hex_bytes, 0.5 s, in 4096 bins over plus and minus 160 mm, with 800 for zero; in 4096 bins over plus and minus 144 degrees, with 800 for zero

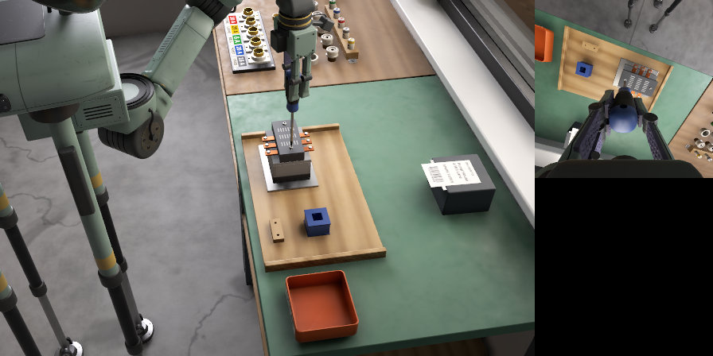R 45 731 1046, 0 100 -1, -46 1 89, 31. Base. Camera 1012, -1 69 72, 100 1 0

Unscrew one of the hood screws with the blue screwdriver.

8307FE805800806B91D1D800800800
